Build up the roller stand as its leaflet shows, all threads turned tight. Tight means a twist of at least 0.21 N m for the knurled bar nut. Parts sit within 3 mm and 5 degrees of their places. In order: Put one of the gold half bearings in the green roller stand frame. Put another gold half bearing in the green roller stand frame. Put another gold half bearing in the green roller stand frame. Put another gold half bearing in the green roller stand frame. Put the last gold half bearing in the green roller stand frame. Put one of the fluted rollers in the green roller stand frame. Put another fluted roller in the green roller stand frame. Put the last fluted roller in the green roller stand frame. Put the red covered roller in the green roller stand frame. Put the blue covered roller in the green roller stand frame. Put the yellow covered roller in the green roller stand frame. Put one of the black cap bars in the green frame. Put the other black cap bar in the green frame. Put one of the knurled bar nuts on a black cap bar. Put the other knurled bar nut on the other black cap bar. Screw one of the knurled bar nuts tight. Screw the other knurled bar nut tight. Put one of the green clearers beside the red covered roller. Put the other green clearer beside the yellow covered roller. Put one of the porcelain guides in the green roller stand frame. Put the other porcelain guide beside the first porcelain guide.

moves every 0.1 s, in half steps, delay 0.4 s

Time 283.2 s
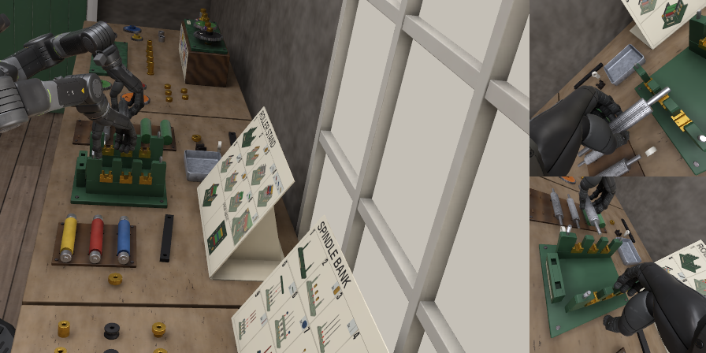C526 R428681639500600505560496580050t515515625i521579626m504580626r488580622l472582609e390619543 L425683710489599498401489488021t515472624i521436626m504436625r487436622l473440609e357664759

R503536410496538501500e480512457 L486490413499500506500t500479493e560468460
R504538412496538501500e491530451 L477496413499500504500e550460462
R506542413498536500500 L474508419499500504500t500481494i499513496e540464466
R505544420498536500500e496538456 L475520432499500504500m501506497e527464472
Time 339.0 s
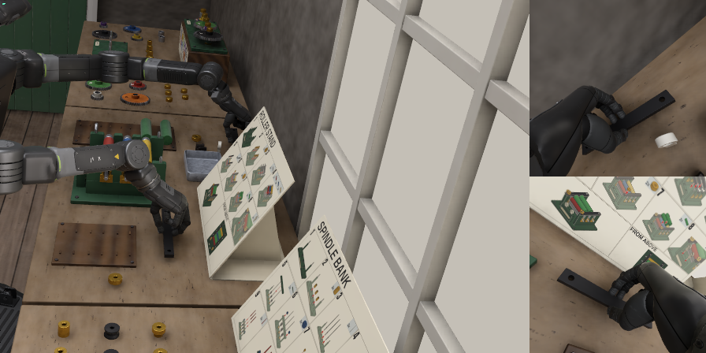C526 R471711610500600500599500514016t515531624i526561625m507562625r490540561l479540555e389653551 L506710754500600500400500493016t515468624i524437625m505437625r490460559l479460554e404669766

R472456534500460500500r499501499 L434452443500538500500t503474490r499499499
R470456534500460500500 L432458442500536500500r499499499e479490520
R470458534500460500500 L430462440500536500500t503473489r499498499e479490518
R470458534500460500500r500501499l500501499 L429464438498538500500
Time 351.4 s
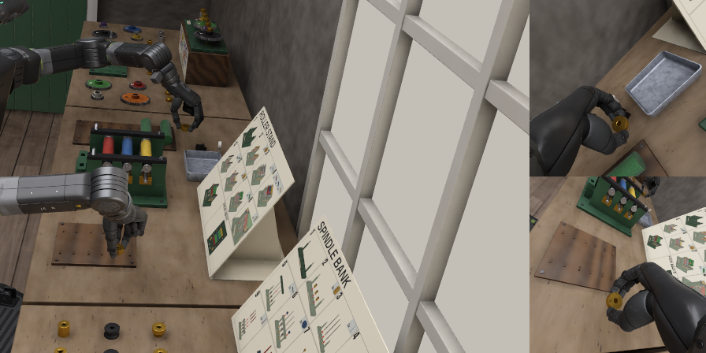C526 R449697563501600500517500599022t515528624i524565625m507565625r490541557l478542551e372663536 L466696730500600501400500499021t516470624i524434625m506434625r490459557l478459551e385667784

hold
L498498500
hold
R498498500 Lt502480493i498510497m500509497r500499500
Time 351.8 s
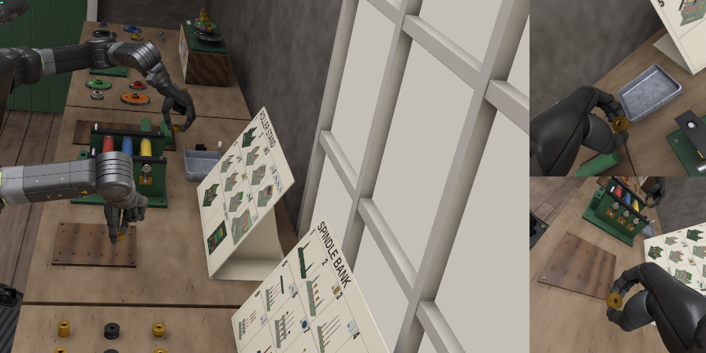C526 R448691565501600500509500600022t515528624i524565625m507565625r490543556l478542551e374660538 L462691717501600500401501483021t515470624i524434625m506434624r490458556l478458551e394664777

hold
hold
Rt503520494i498490497 L496500503
hold
L498498502
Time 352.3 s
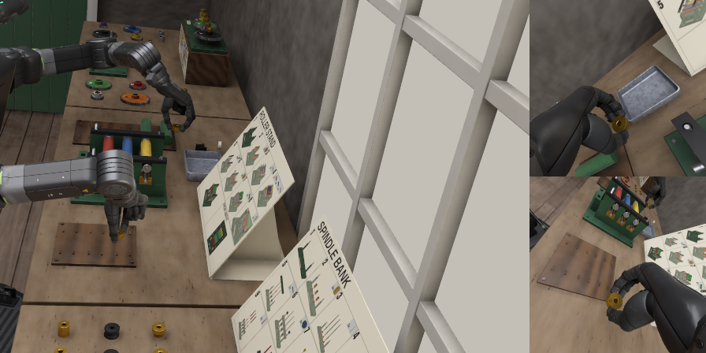C526 R448691566501600500509500600022t515528624i524565625m507565625r490543556l478542551e375659538 L462691717501600500401501483021t515470624i524434625m506434625r490458556l478458551e394664777

hold
hold
Lt502479493i498511496m500510496 B496498504
B486493517
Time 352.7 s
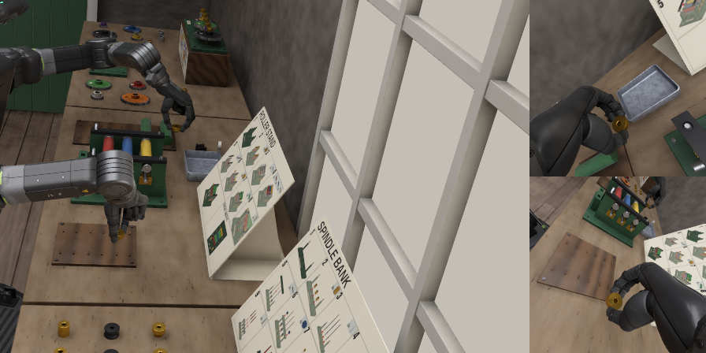C526 R448691566501600500509500600022t516528624i524565625m507565625r490543556l478542551e375659538 L462691717500600500401500483021t515470624i524434625m506434625r490457556l478458551e394664777

B472486534
Lt503478492i498512496 B460479549
Lt503477492m500511496 B453474558
Lt503476491i498513496 B451473560
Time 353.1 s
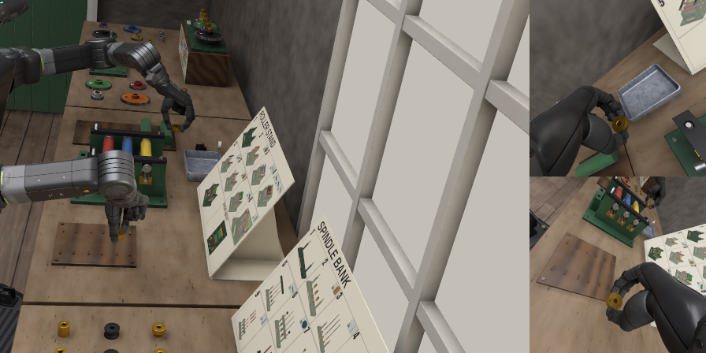C526 R448691566500600500509500600022t516528624i523565625m507565625r490543556l478542551e374659538 L461692718500600500402500482021t515470624i524434625m506434625r490457556l478458551e393664777

B455476555
B465481543
B478488528
Rt501520494i499490497m499491497
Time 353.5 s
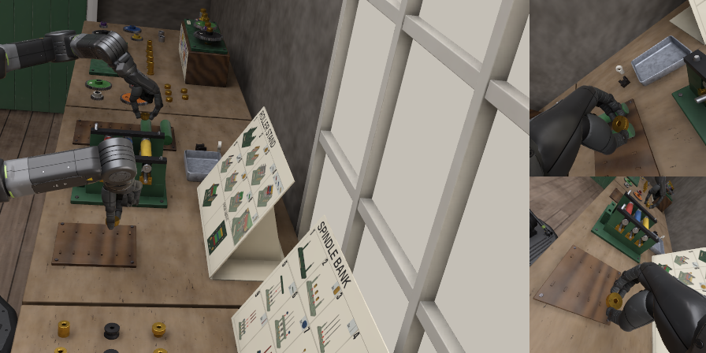C526 R442690579501600500494500600022t516528624i523565625m507565625r490543556l478542551e374659539 L432690731501600500405501468021t516470624i524434625m506434625r490457556l478458551e362664780

hold
hold
hold
Lt502477492
